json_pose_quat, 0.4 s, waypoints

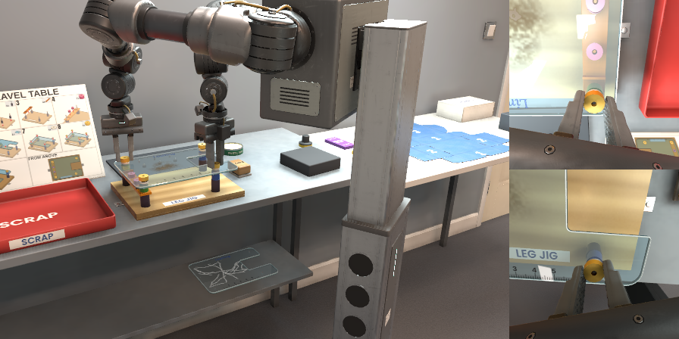R 336 51 957, 0 1 -100, -22 -98 -1, 23. L 583 148 957, 0 0 -100, 69 73 0, 25. Base. Camera -404 1159 1453, 45 -82 -36, -87 -49 2
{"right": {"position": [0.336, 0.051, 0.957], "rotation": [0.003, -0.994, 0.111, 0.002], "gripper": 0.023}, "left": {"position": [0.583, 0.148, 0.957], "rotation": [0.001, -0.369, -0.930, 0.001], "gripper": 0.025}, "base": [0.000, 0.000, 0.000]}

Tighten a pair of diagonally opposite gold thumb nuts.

{"right": {"position": [0.337, 0.050, 0.954], "rotation": [0.000, -0.842, 0.539, 0.002], "gripper": 0.017}, "left": {"position": [0.583, 0.148, 0.954], "rotation": [-0.001, -0.766, -0.643, 0.000], "gripper": 0.017}}
